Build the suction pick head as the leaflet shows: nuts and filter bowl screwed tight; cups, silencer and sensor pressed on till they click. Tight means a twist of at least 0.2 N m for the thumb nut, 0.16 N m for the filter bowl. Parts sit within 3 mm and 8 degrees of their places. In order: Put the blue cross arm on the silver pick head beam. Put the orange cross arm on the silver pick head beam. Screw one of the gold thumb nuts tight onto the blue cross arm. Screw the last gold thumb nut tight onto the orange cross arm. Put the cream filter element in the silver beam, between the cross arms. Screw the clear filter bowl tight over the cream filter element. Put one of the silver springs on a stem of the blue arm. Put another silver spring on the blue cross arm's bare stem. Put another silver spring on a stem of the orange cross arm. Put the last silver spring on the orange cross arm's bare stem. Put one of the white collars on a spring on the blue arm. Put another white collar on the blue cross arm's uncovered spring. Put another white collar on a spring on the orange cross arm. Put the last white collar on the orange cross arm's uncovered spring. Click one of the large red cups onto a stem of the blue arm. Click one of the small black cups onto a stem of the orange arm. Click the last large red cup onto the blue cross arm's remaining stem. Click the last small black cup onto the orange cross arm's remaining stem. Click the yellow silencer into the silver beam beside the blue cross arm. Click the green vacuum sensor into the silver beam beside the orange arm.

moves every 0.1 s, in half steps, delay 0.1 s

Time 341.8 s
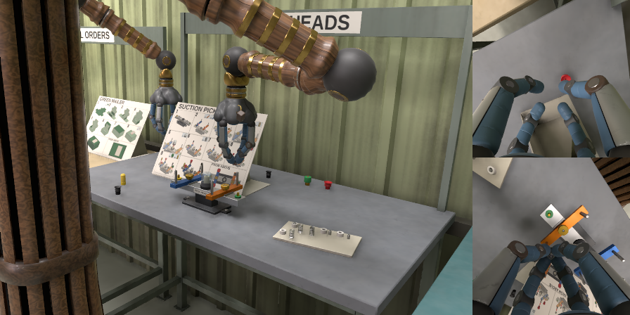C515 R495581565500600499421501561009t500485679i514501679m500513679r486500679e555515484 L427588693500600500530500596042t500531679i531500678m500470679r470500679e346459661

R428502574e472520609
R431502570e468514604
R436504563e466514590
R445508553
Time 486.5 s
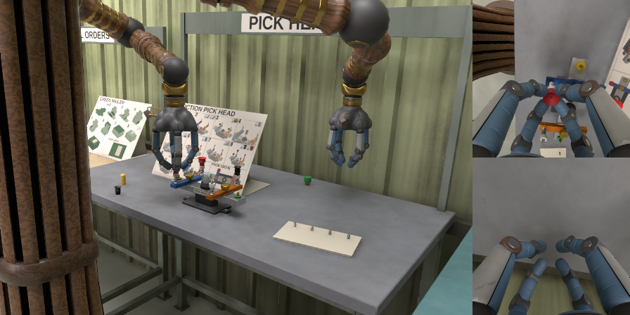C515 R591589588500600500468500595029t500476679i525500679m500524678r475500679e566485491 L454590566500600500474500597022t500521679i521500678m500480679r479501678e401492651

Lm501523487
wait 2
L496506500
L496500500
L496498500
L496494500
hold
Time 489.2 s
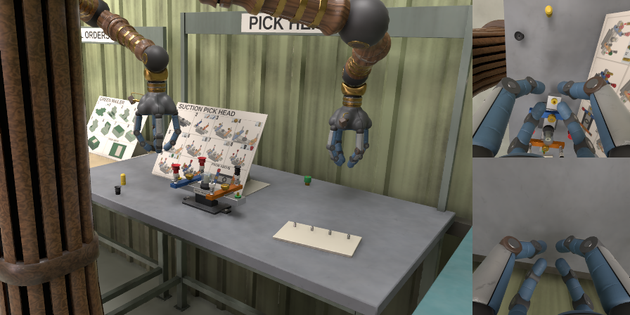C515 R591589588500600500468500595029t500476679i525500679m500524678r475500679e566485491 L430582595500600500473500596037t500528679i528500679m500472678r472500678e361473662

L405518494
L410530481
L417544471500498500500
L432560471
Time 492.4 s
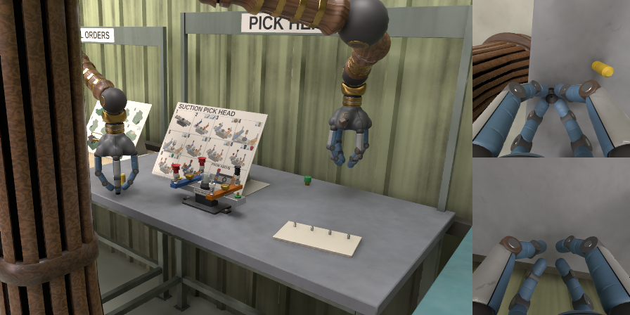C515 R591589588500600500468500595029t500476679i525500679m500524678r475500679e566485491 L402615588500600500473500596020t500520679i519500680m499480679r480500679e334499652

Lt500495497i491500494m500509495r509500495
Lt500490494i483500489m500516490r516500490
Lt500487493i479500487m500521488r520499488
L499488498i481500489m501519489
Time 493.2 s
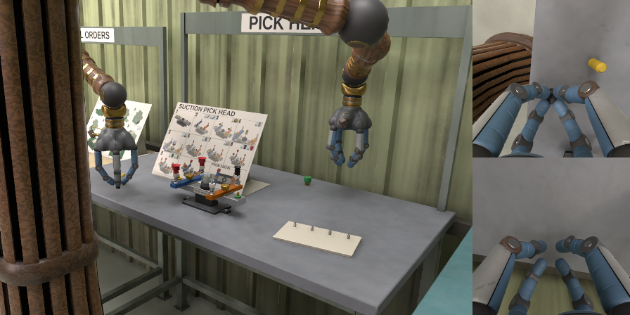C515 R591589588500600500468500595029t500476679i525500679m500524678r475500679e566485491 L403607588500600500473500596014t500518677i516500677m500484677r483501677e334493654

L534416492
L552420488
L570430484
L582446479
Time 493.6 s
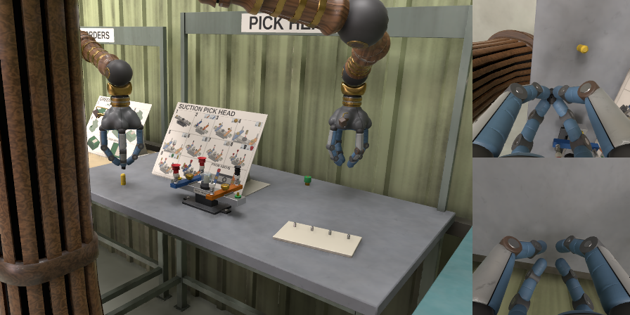C515 R591589588500600500468500595029t500476679i525500679m500524678r475500679e566485491 L412589586500600500473500596014t500518677i516500677m499484677r483501677e346488658

L591460473
L593472467
L593482463
L593490459
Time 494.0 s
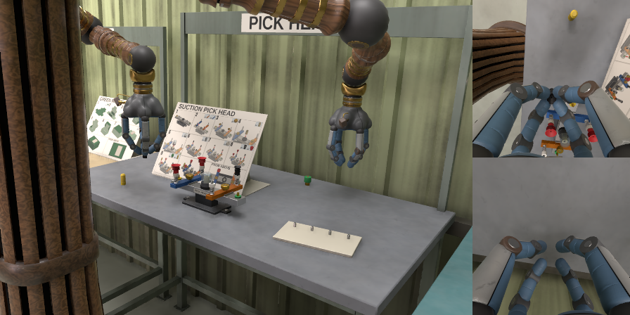C515 R591589588500600500468500595029t500476679i525500679m500524678r475500679e566485491 L432581580500600500473500596014t500518677i516500677m499484677r483501677e370492658

L592496455502498499500i483501490
L587498450
L586498447
L582500444
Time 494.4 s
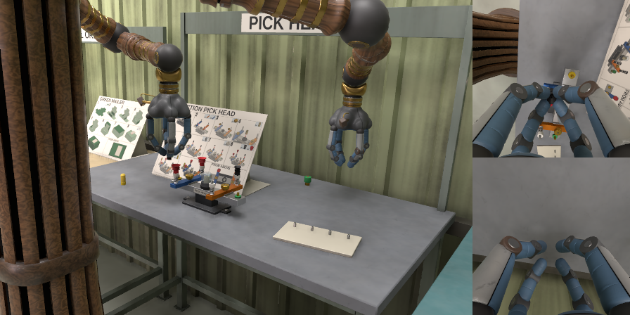C515 R591589588500600500468500595029t500476679i525500679m500524678r475500679e566485491 L453580570499600501472499596014t500518677i516500677m499484677r483501677e395498651

L581502440
L576502435e589516454
L571502433498498496500e585512449
L566504436e574512450
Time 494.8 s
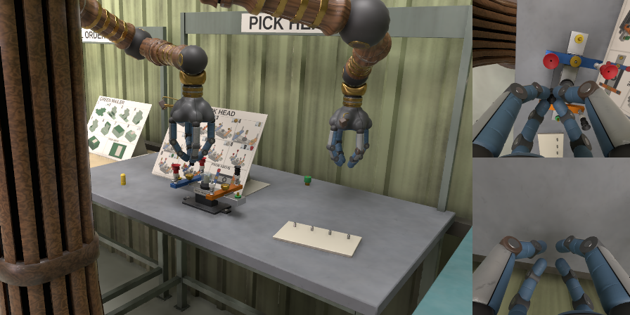C515 R591589588500600500468500595029t500476679i525500679m500524678r475500679e566485491 L471581556499600501472499596014t500518677i516500677m499484677r483501677e417502640

L555506443t500489494i484502491r517498491e562512453
L539510454
L521520473
L508518488
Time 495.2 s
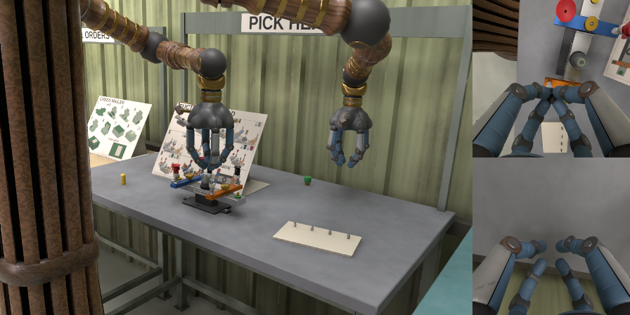C515 R591589588500600500468500595029t500476679i525500679m500524678r475500679e566485491 L483583544499600500471499596015t500518677i516500677m500484677r483501678e428505631

hold
hold
L496500502
hold
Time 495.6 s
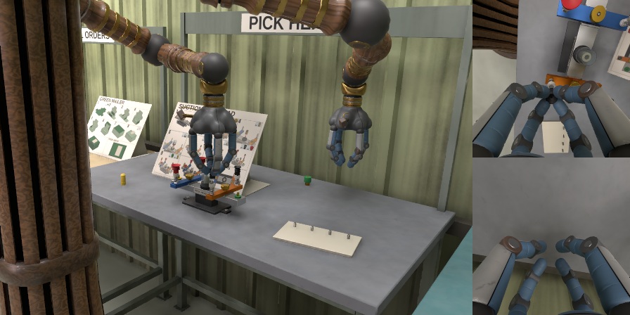C515 R591589588500600500468500595029t500476679i525500679m500524678r475500679e566485491 L484585543500600500471500596016t500518678i517500678m500483678r482501678e427506630

Li481502489r519498489
hold
L497502499
L496506500
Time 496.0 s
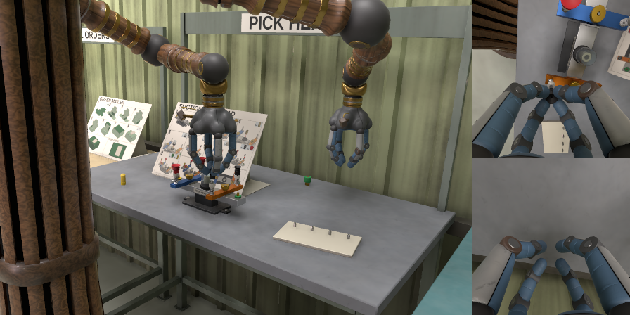C515 R591589588500600500468500595029t500476679i525500679m500524678r475500679e566485491 L484585543500600500471500596016t500519678i517500678m500483678r482500678e427506630

L496506500
L497506499
L497506499
L497506499
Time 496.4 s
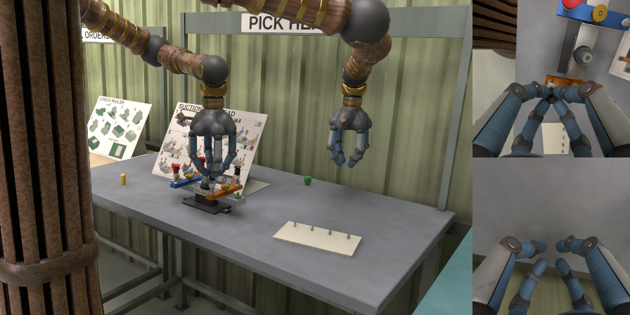C515 R591589588500600500468500595029t500476679i525500679m500524678r475500679e566485491 L484587543500600500471500596017t500519678i517500678m500483678r482500678e427507630

L497506499
L497508499
L497508499
L497508499
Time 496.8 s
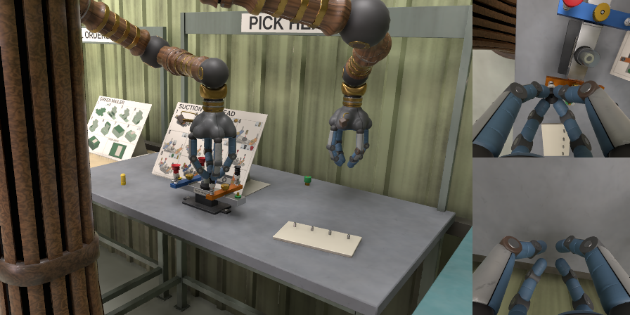C515 R591589588500600500468500595029t500476679i525500679m500524678r475500679e566485491 L484589543500600500471500596016t500519678i517500678m500483678r482500678e427508630

L496512500
L496514500
hold
Li480500489m500519489r519500489
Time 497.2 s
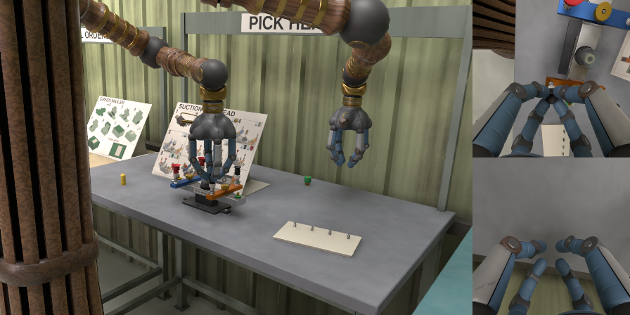C515 R591589588500600500468500595029t500476679i525500679m500524678r475500679e566485491 L484589543501600500471500596016t500518678i517500678m500483678r482500678e427508630

R497498499
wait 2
L497506499
L497500499
L497498499
L497494499
hold
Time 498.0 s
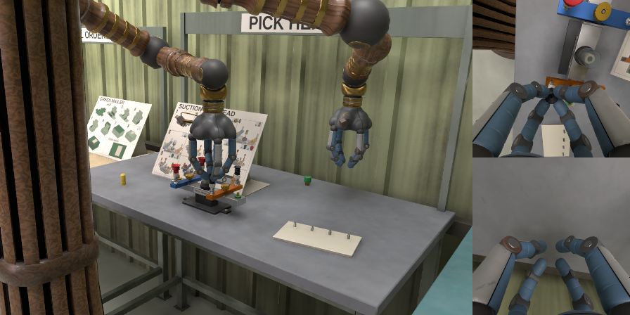C515 R591589588500600500468500595029t500476679i525500679m500524678r475500679e566485491 L484589543500600500471500596017t500519678i518500679m500483678r482501678e427508630

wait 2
L497496499t500494497i489500495m500510495r510500495
L497498499t500499500i499500500m500501500r501500500
Lt500501500i501500500m500499500r499500500
Lt500501500i501500500m500498500r499500500
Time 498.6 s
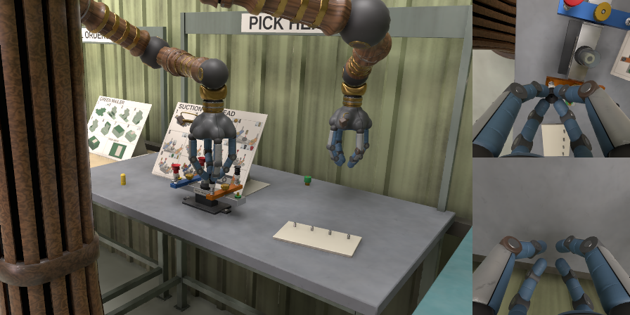C515 R591589588500600500468500595029t500476679i525500679m500524678r475500679e566484491 L484589543500600500471500596020t500521679i519500680m500481679r480501679e427508630

Lt500502499i502500499m500498499r498500499
L496498500t500502499i502500499m500498499r498500499
L493482503t500503499i503500499m500498499r497500499
L485466511t500501500m500498500r498500500e496478515
L464470527i503500500m500497500r498500500
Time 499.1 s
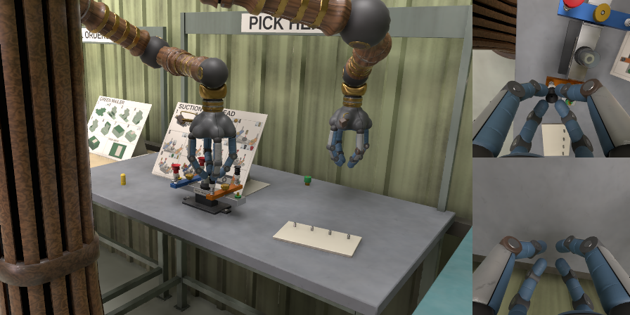C515 R591589588500600500468500595029t500476679i525500679m500524678r475500679e566485491 L483586544500600500471500596025t500523678i522500678m500479678r478501678e426506631

L442482546t500500501m500497501
L426490559t500501501
L416494566r499499501e413484556
L414496567501498502500e408480554
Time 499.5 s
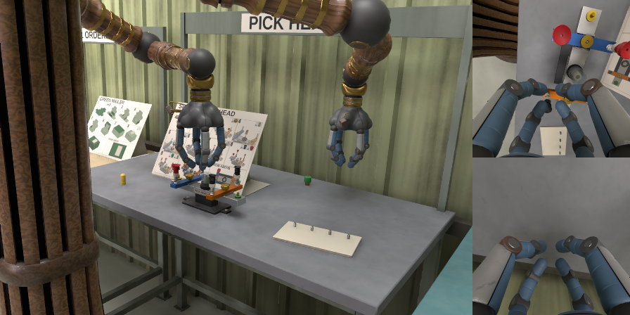C515 R591589588500600500468500595029t500476679i525500679m500524678r475500679e566484491 L470583555501600500471501596028t500524679i524500678m500476678r476501678e410503643

L416498566t500501500e404480549
L416500566e398478546
L416500566e392470544
L414498567501498502500e389464536
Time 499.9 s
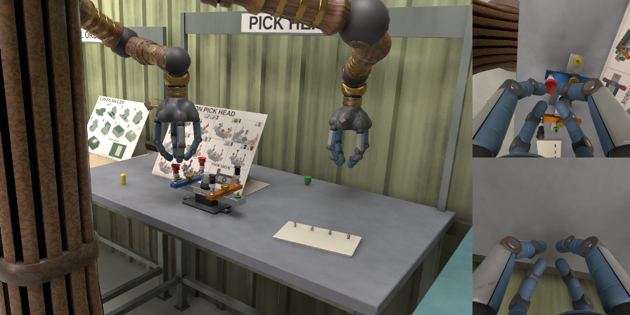C515 R591589587500600500468500595029t500476679i525500679m500524678r475500679e566485491 L451582570501600500470500595029t500525679i524500678m500476679r475500679e386498654

L415500569
L415502569
L414502567
L416506566501498502500
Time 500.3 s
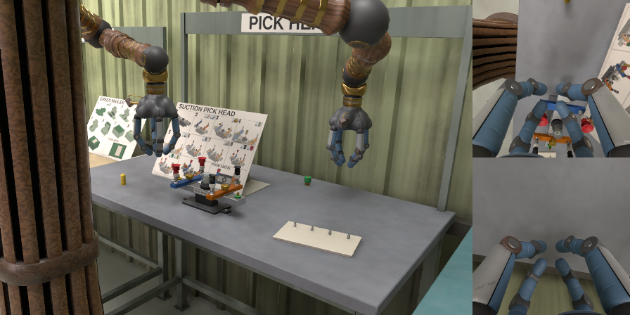C515 R591589588500600500468500595029t500476679i525500679m500524678r475500679e566485491 L435582583501600500469500595029t500525679i524500678m500476679r475500679e366491658

L417512565
L417518565
L419526564500498500500
L424540560
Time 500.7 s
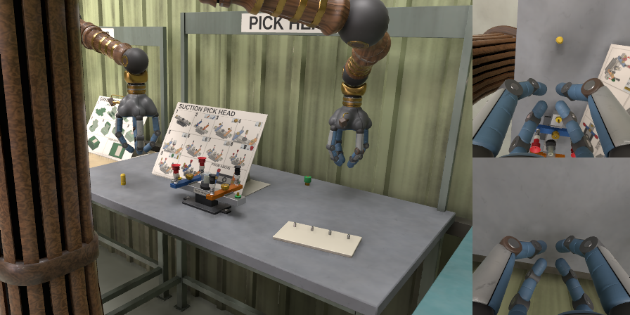C515 R591589588500600500468500595029t500476679i525500679m500524678r475500679e566485491 L417585598500600500469500595029t500525679i524500678m500476679r475500679e338481658

L434552553
L452562539
L469566525
L485556511
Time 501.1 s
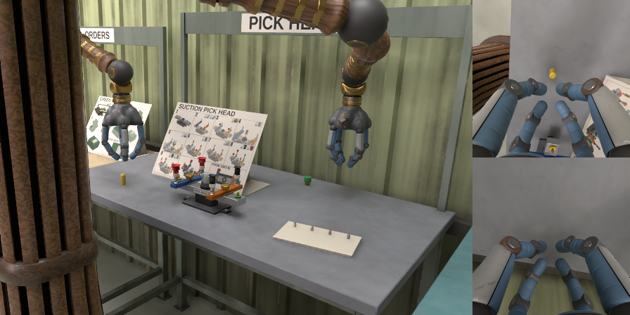C515 R591589588500600500468500595029t500476679i525500679m500524678r475500679e566485491 L402599611500600499468501595029t500525679i524500678m500476679r475500679e319480652

L494540501
L497520499
L499506498
hold
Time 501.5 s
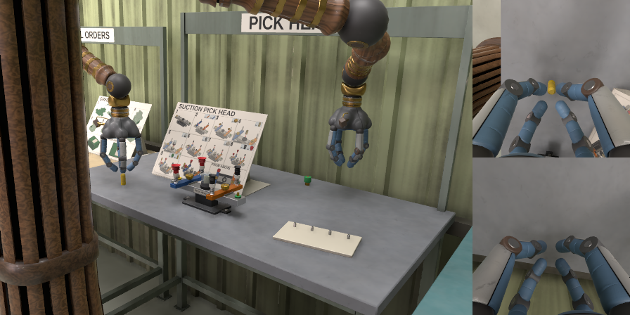C515 R591589588500600500468500595029t500476679i525500679m500524678r475500679e566485491 L401606612500600500468500595029t500525679i524500678m500476679r475500679e319484651

hold
hold
hold
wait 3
L499512498
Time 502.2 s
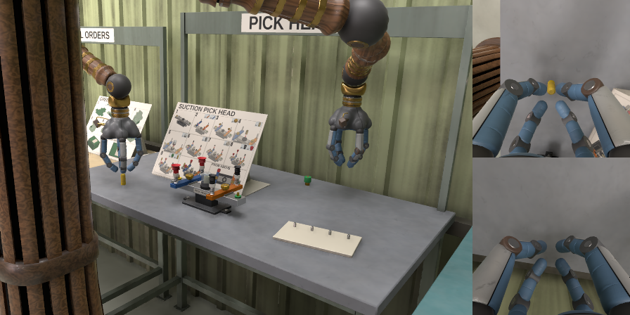C515 R591589588500600500468500595029t500476679i525500679m500524678r475500679e566485491 L401606612500600500468500595029t500525679i524500678m500476679r475500679e319484651

L499526498
L500528496
L500522496
L499516498
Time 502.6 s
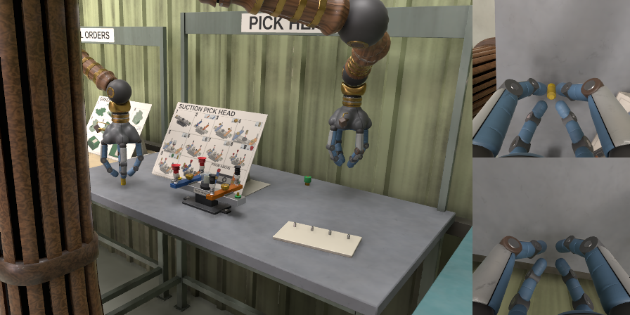C515 R591589588500600500468500595029t500476679i525500679m500524678r475500679e566485491 L401612612500600500468500595029t500525679i524500678m500476679r475500679e321488651

L497512499
L497506499
L499502498
hold
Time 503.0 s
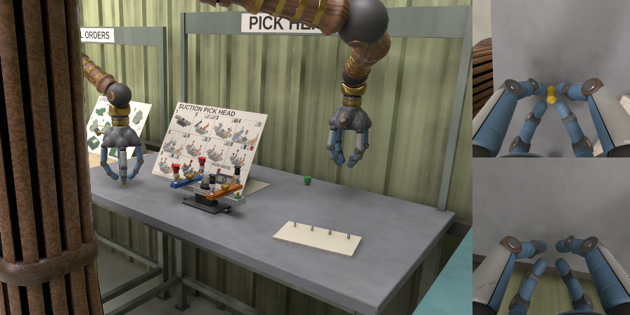C515 R591589588500600500468500595029t500476679i525500679m500524678r475500679e566485491 L401614612500600500468500595029t500525679i524500678m500476679r475500679e321489650

hold
Lt500498500i498500500m500502500r503500500
Lt500495500i496500500m500504500r506500500
hold
Lt500495500i496500500m500505500r506500499
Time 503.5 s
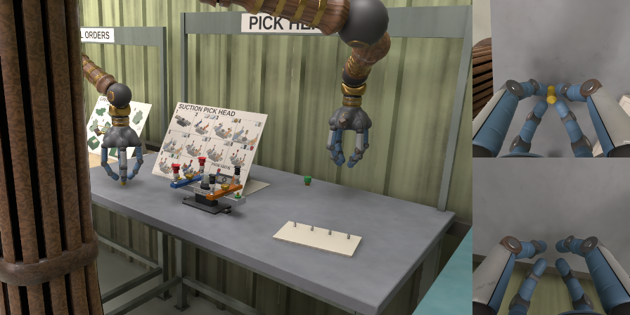C515 R591589588500600500468500595029t500476679i525500679m500524678r475500679e566485491 L401614612500600500468500595023t500521679i521500679m500479679r480500679e321489650

Lt500495500i495500500m500505500r506500499
Lt500495500m500505500r506500500
Lt500495500i495500500m500505500
Lt500499500i499500500m500501500r501500500
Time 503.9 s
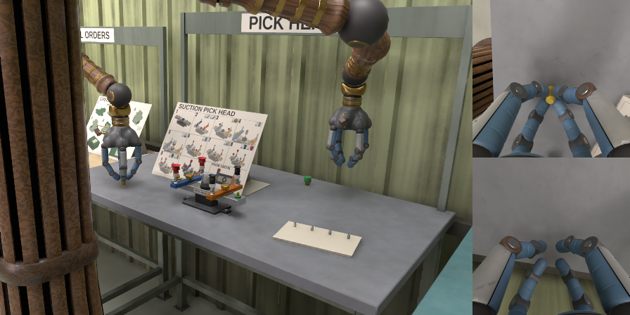C515 R591589588500600500468500595029t500476679i525500679m500524678r475500679e566485491 L401614612500600500468500595014t500517679i518500679m500483679r484500680e321489650

Lt500495496i491500495m500508495r508500494
Lt500490493i484500490m500516490r516500490
L497496499t500486491i479500487m500521487r521500486
L499482498m501519488r520500488
